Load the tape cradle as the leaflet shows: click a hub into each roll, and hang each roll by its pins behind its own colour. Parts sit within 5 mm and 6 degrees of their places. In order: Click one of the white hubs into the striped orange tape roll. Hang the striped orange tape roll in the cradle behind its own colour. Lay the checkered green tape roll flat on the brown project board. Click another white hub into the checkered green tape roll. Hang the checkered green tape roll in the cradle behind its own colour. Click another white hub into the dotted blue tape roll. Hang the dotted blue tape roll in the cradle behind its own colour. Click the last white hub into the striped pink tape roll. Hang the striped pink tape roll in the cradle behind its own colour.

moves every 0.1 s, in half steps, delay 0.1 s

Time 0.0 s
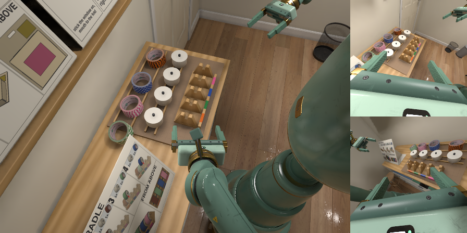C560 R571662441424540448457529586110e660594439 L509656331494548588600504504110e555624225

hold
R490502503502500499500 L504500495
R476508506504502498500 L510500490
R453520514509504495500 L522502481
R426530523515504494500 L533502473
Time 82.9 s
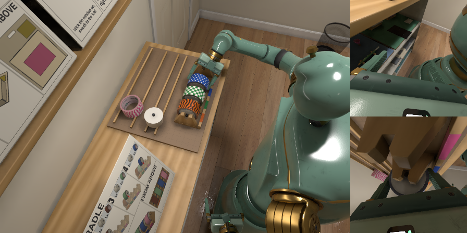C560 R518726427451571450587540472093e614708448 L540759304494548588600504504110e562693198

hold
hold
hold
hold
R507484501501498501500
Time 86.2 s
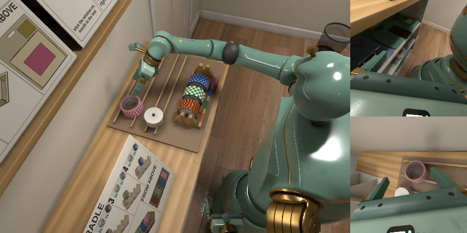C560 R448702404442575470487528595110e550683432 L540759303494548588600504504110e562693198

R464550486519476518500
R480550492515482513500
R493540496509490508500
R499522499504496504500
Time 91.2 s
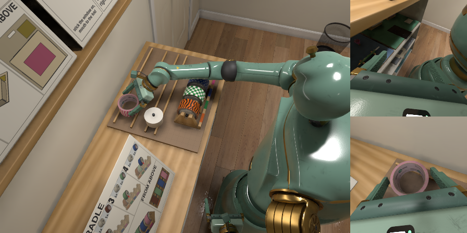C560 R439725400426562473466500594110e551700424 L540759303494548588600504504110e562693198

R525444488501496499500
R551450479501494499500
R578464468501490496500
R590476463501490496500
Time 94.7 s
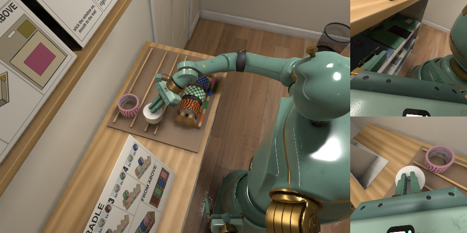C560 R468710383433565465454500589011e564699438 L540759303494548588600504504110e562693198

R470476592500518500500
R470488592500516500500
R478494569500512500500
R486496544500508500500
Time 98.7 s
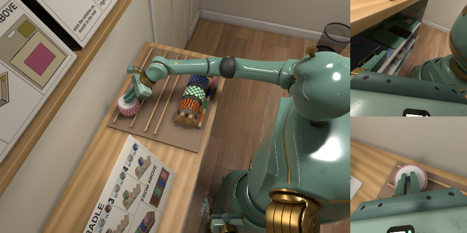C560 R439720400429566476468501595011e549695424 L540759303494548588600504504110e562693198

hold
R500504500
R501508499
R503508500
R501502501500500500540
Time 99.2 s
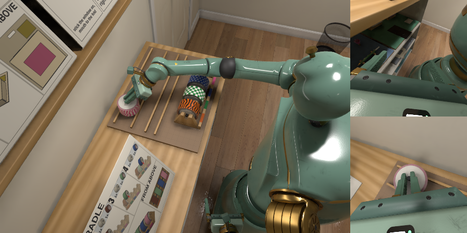C560 R439721400429566475468501595011e549696424 L540759303494548588600504504110e562693198

R501500501500500500540
R501500499500500500540
R500500500500500500540
R500498500500500500540
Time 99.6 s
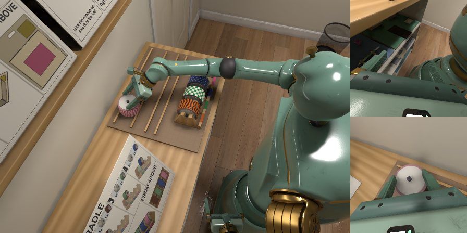C560 R439721400429566476468501595083e549696424 L540759303494548588600504504110e562693198

R501498501500500500519
hold
hold
hold
R501514499
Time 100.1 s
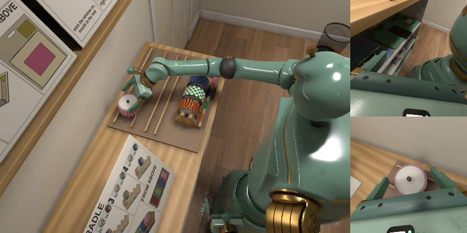C560 R439721400429566475468501595110e549696424 L540759303494548588600504504110e562693198

R501528499
R501534501501500499500
R501530501
R501518499
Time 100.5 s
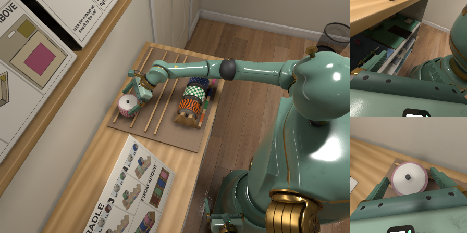C560 R439726400429566476468500595110e549698423 L540759303494548588600504504110e562693198

hold
hold
R503498500501500501460
R501498501501500501460
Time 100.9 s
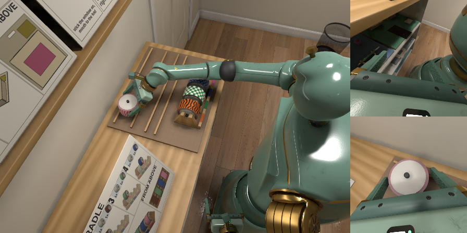C560 R439728400429567476468500595110e549699422 L540759303494548588600504504110e562693198

R500500500500500500460
R500500500500500500490
R500500500500500500490
R500500500500500500490
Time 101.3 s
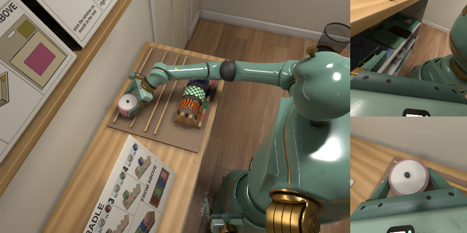C560 R439728400429566476468500595093e550699423 L540759303494548588600504504110e562693198

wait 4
R500484500
R503468500497502497500
R512452508490510493500
R523450516481518488500
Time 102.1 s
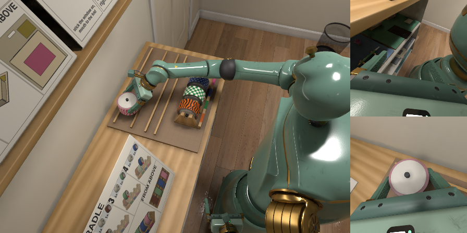C560 R439724400430567476469502595093e549697423 L540759303494548588600504504110e562693198

R535456524477522484500
R542468528475522483500
R547478532474524481500
R550482535474524481500
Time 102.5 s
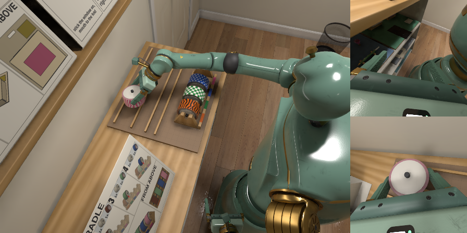C560 R447716405433570476486521597093e553695430 L540759303494548588600504504110e562693198

R550482535474524481500
R550482535475524483500
R551484533475524483500
R553484534474524481500
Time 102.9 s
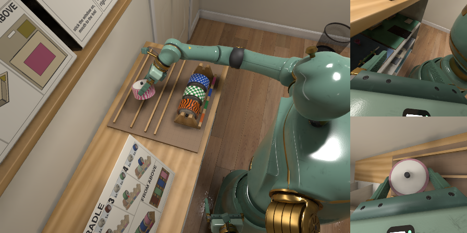C560 R457713413438574474508539592093e559695437 L540759303494548588600504504110e562693198

R550484535474524481500
R550484535474524481500e532504521
R551482533472524483500
R553482534474524481500
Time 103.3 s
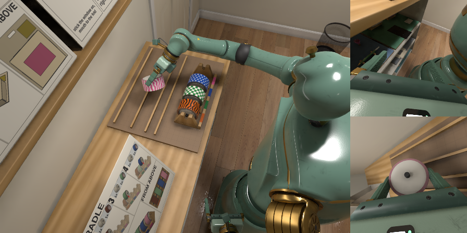C560 R468710420442576470529554579093e566695442 L540759303494548588600504504110e562693198

R551484536475524483500
R550482535475524483500
R551482533474524481500
R551482533474524481500
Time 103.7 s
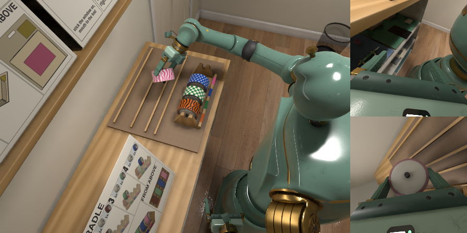C560 R479707427446577465549562561093e574694447 L540759304494548588600504504110e562693198

R548482533474524481500
R548484533474524481500
R550482535474524481500
R551482533475524483500
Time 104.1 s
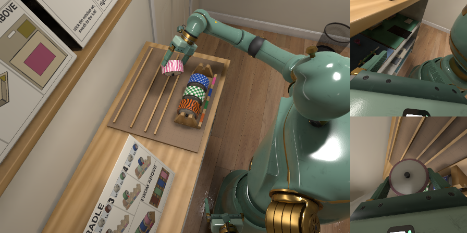C560 R489703434449576460567564538093e582693451 L540759304494548588600504504110e562693198

R551482533474524484500
R550484532474524484500
R550484532474524481500
R551486530474522481500
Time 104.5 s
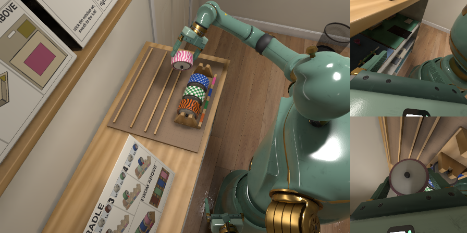C560 R500700441450574454578561512093e591692455 L540759304494548588600504504110e562693198

R555494523475522483500e544504505
R560502517475524483500e551510503
R565512506477524481500e562514500
R565518497478520483500
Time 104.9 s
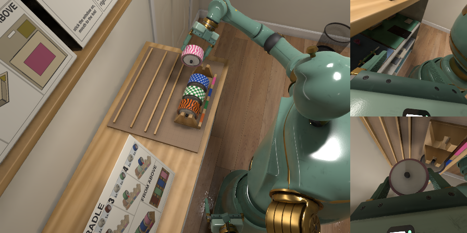C560 R512699445450571449585550486093e601693456 L540759304494548588600504504110e562693198

R552518493484514488500
R536516493488510492500
R518510495
R507504498
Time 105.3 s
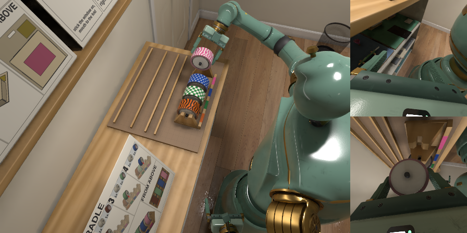C560 R522703444451569447587541472093e612696455 L540759303494548588600504504110e562693198

hold
hold
hold
R506514500
R508526500
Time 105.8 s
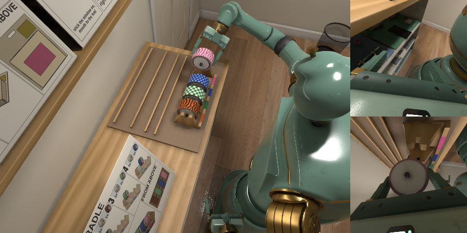C560 R522704444451569447587541472093e613696455 L540759304494548588600504504110e562693198

R508528500
R504522498
R500524497
R498526496
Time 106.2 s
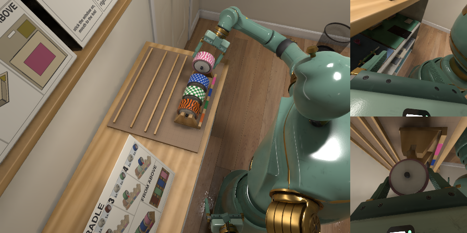C560 R524710444451569447587541472093e615698453 L540759304494548588600504504110e562693198

R500520497
R501510499
hold
hold
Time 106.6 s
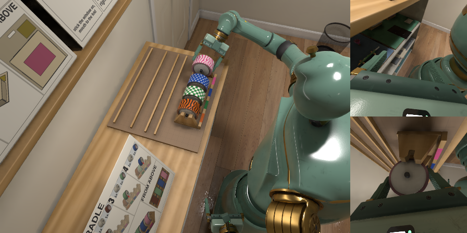C560 R523714443451569447587541473093e616700452 L540759304494548588600504504110e562693198

hold
R500516500
R501532501
R503538500
R501532501
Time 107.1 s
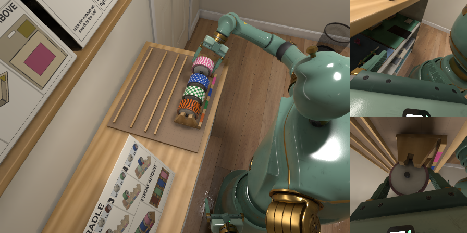C560 R523717443451569446587541473093e616701452 L540759303494548588600504504110e562693198

R501526501
R500520500e498514493
R501516499
R501514501
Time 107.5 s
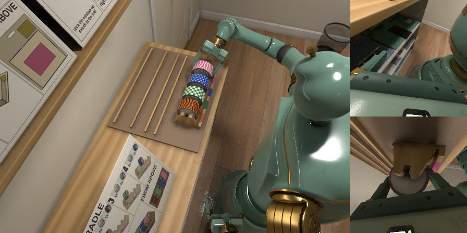C560 R523723444451569446587541473093e617704450 L540759303494548588600504504110e562693198

R502508504
R503502506
R503498506
hold
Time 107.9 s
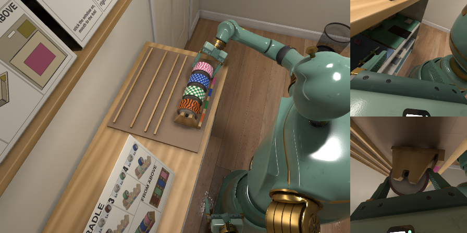C560 R524725444451568446587541473093e617705449 L540759303494548588600504504110e562693198

R501500501
R500500497
hold
hold
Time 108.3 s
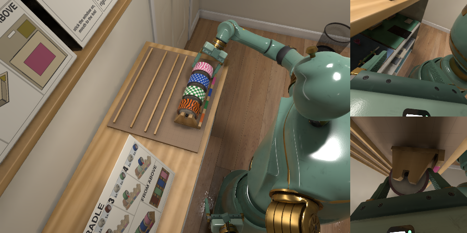C560 R524725444451568446587541472093e617705449 L540759304494548588600504504110e562693198

hold
R501500499500500500517
hold
hold
hold
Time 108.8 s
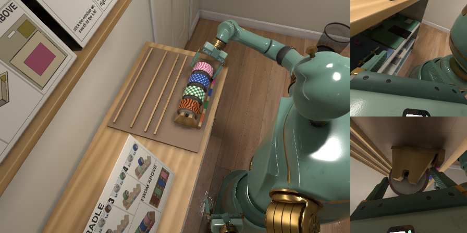C560 R523725444451568446587541472110e617705449 L540759304494548588600504504110e562693198

hold
hold
R501498499
R504488501
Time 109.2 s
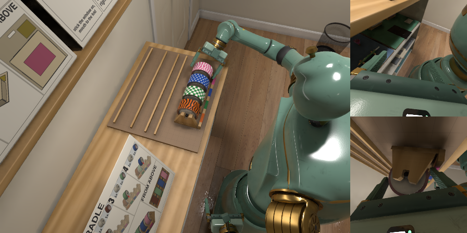C560 R523725444451569446587541473110e617705449 L540759303494548588600504504110e562693198

R509472502
R517448508
R520428513
R517414523
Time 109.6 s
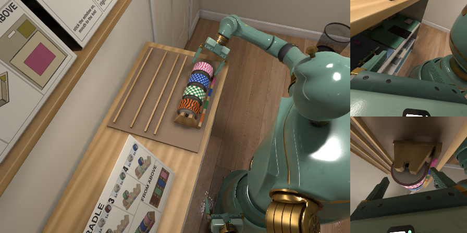C560 R526718445451569447587541472110e619702451 L540759303494548588600504504110e562693198

R509410532e488450525
R502414540e480450525
R497424538500498500500e477450522
R497444530
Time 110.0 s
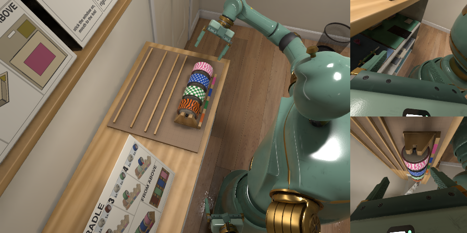C560 R528700452451569447587541472110e617692456 L540760303494548588600504504110e562693198

R498464520
R500484508
R500494503
hold
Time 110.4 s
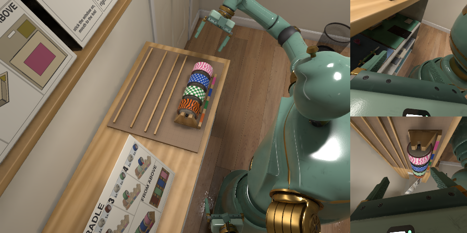C560 R527693456451569446587541473110e615686458 L540759304494548588600504504110e562693198

hold
hold
hold
hold
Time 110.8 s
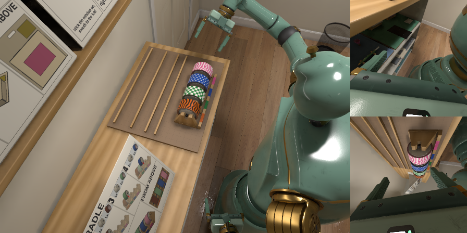C560 R527693456451569446587541473110e615686459 L540759303494548588600504504110e562693198

hold
hold
hold
hold
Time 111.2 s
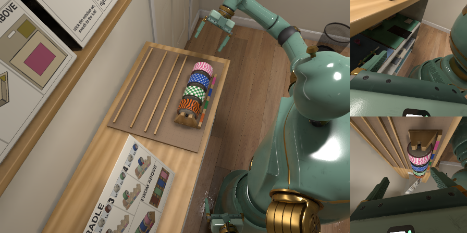C560 R527693456451569446587541473110e615686459 L540759303494548588600504504110e562693198

hold
hold
hold
hold
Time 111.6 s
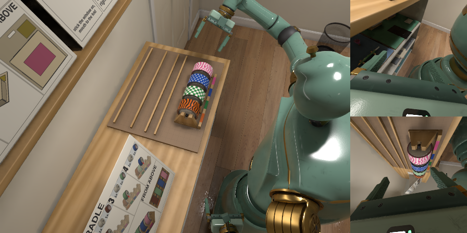C560 R527693456451569446587541473110e615686459 L540759303494548588600504504110e562693198

done
